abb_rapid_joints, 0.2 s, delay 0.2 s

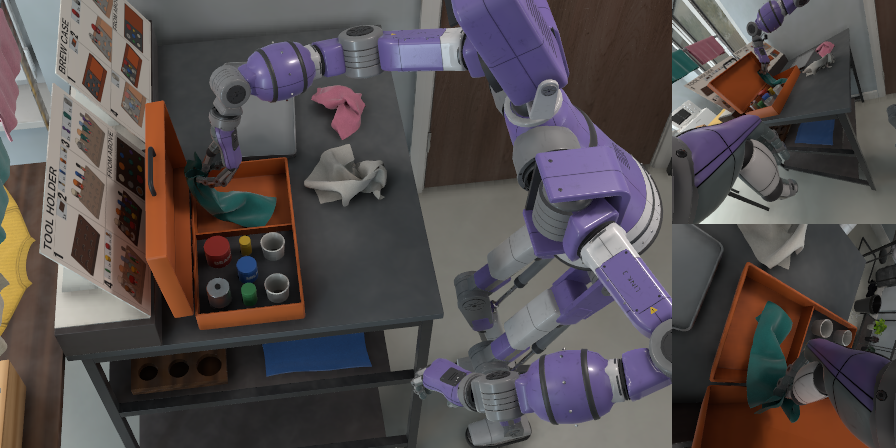R joints 94 28 -61 52 78 -73 -141, 700 -205 932, 76 2 -65, -57 51 -65, 0, tips 6 54 120, 21 44 123, 4 68 125, -12 54 121. L joints 114 115 -115 122 117 -42 -66, 283 368 903, 6 -7 -100, -64 77 -9, 30, tips 15 -24 125, 21 -69 125, 4 -69 125, -12 -70 122. Torso joints 447. Base. Camera 551 1104 2507, -6 -58 -81, -99 13 -2
T_ROB_R: MoveAbsJ [93.9,28.2,-60.5,52.4,77.6,-72.6,-141.2], vmax, fine, tool0;
T_ROB_R: g_MoveTo 0.0;
T_ROB_R: Set_thumb [5.9,54.1,120.0];
T_ROB_R: Set_index [21.3,44.3,123.5];
T_ROB_R: Set_middle [4.0,67.9,124.6];
T_ROB_R: Set_ring [-12.2,53.8,121.4];
T_ROB_L: MoveAbsJ [113.7,115.4,-115.2,122.2,116.8,-41.7,-65.7], vmax, fine, tool0;
T_ROB_L: g_MoveTo 30.4;
T_ROB_L: Set_thumb [15.0,-23.9,124.7];
T_ROB_L: Set_index [20.8,-69.2,125.2];
T_ROB_L: Set_middle [3.9,-69.4,125.2];
T_ROB_L: Set_ring [-12.2,-70.0,122.0];
Set_torso [446.8];
Set_base [0.0,0.0,0.0];

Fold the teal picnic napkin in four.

T_ROB_R: MoveAbsJ [93.0,28.4,-60.3,52.7,77.4,-71.6,-141.5], vmax, fine, tool0;
T_ROB_R: Set_thumb [17.6,71.7,111.6];
T_ROB_R: Set_index [19.1,32.8,117.6];
T_ROB_R: Set_middle [4.3,62.1,123.0];
T_ROB_R: Set_ring [-12.1,53.3,121.3];
T_ROB_L: MoveAbsJ [113.7,115.4,-115.3,122.1,116.8,-41.7,-65.7], vmax, fine, tool0;
T_ROB_L: Set_thumb [14.9,-23.6,124.4];
T_ROB_L: Set_index [20.6,-69.6,125.1];
T_ROB_L: Set_middle [3.7,-69.6,125.2];
T_ROB_L: Set_ring [-12.2,-69.5,122.0];
Set_base [0.0,-0.1,0.0];
